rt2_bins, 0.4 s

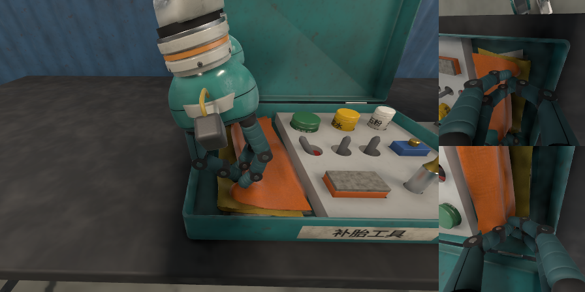R 494 -215 52, -11 -23 -97, 44 86 -26, 0, tips 0 -5 141, 12 1 144, -12 5 145. L 336 -136 52, -12 -24 -96, 43 86 -27, 0, tips 0 1 141, 12 -8 145, -12 5 144. Base. Head -26 37. Camera 186 -38 235, 72 -35 -61, -43 -90 0

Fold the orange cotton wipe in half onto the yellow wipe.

0 130 133 126 130 127 130 255 128 128 128 128 128 128 128 128 128 131 133 126 129 126 128 255 128 128 128 128 128 128 128 128 128 128 128 128 128 128
